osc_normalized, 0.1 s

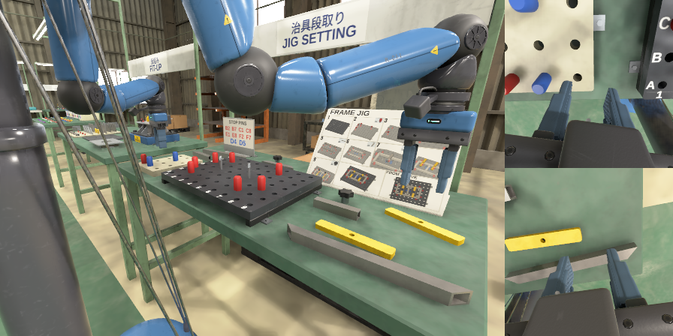R 397 -500 162, 0 0 -100, 0 -100 0, 42. L 320 362 126, 0 -1 -100, -20 -98 1, 40. Base. Camera -103 -557 306, 69 66 -29, 69 -72 0

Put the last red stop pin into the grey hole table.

[0.000, 0.000, 0.000, 0.000, 0.000, 0.000, 0.09, -0.024, 0.162, -0.012, 0.000, 0.000, 0.000, 0.15, 0.000, 0.000, 0.000]
